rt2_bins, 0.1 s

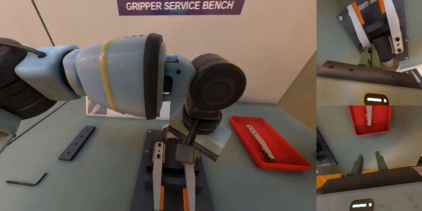R 355 -357 154, -1 -1 -100, 1 -100 1, 36. L 387 -79 93, 0 0 -100, 68 73 0, 8. Base. Head 0 35. Camera 226 0 369, 82 0 -57, 0 -100 0

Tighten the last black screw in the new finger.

0 128 128 128 128 128 128 171 128 128 128 128 128 83 255 128 128 128 128 128
